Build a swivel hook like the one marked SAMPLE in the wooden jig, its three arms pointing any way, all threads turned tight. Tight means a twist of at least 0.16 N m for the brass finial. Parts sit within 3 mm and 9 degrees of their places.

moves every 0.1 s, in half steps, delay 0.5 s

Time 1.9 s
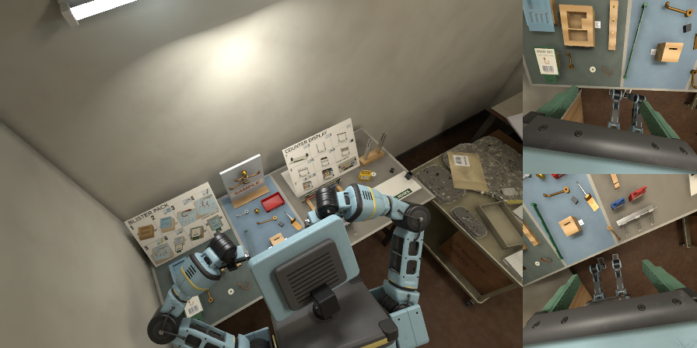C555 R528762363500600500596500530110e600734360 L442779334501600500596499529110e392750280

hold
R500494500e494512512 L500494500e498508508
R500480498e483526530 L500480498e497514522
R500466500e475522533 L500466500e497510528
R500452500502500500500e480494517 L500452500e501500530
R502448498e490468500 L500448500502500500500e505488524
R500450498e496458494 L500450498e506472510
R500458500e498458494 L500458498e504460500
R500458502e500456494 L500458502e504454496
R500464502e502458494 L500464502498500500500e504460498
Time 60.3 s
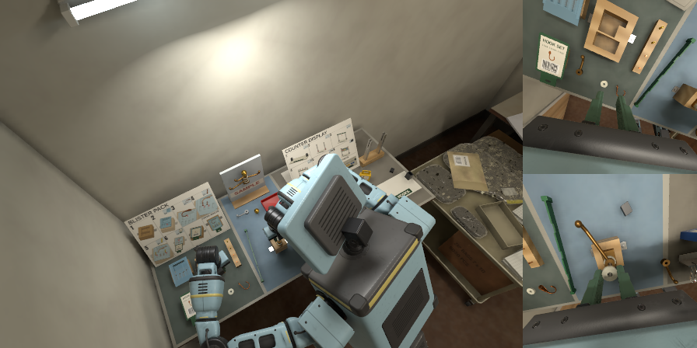C555 R483817375500600500588500548025e541749425 L422803335500600500580500561024e433758259

R500502500
R500520500
R500538500
R500538500
R500526500500500500513
R500512500
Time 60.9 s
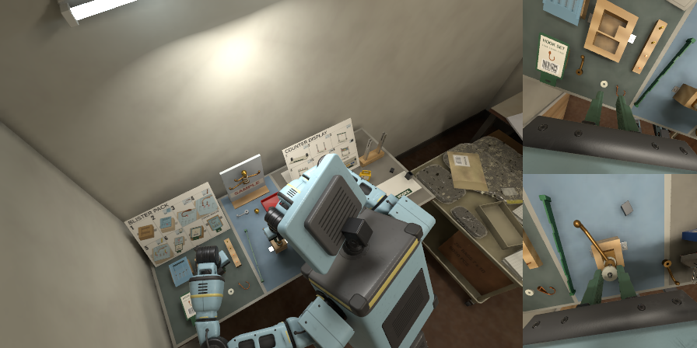C555 R483818375500600500588500548025e541750425 L422803335500600500580500561024e433758259

hold
R500500500
hold
hold
R500476500
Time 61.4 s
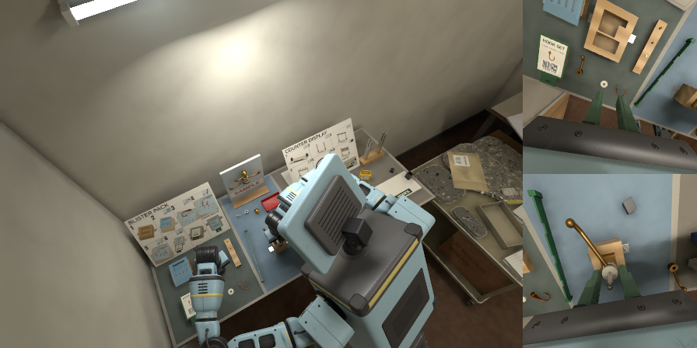C555 R483826375500600500588500548038e540754425 L422803335500600500580500561024e433758259

R502450500e508468502
R516436500500492500500e516460508
R536440503500482500500e527464521
R568480508500468500500e543484539
R594528509498456500500e551506547
R606552509498450498500
R608550509500448498500
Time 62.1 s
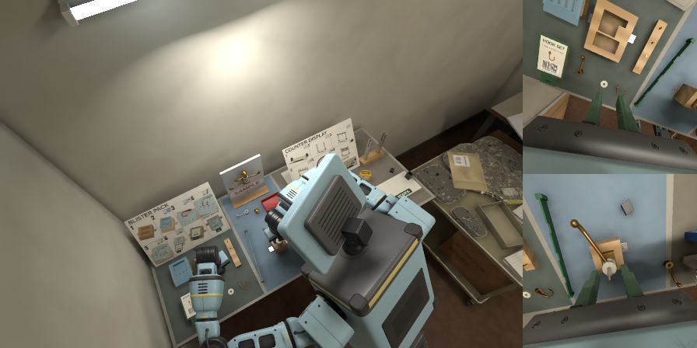C555 R484817375500600500587500549038e541749426 L422803335500600500580500561024e433758259

R606550509500448498500
R600550509500452500500
R578552508500462500500
R554550505500474498500e522522515
R528542501500486498500
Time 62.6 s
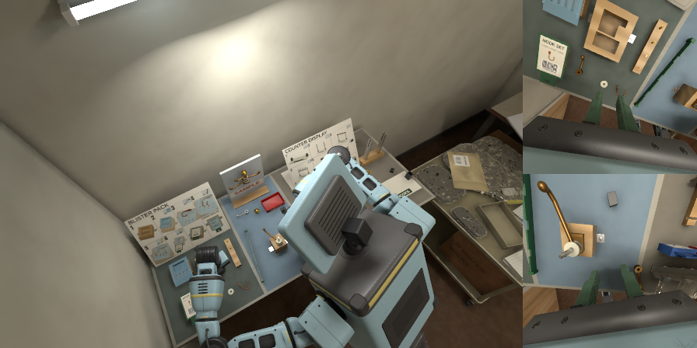C555 R511823378500600500557500582038e554750438 L422803335500600500580500561024e433758259

R510530500
R502516500
hold
hold
R500520498
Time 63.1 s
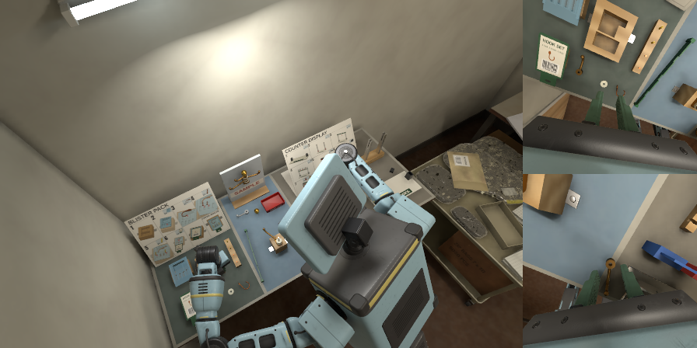C555 R526836380500600500534500594038e563756444 L422803335500600500580500561024e433758259

R500538498500502500500
R500544500
R498538500
R500528500
R500518500
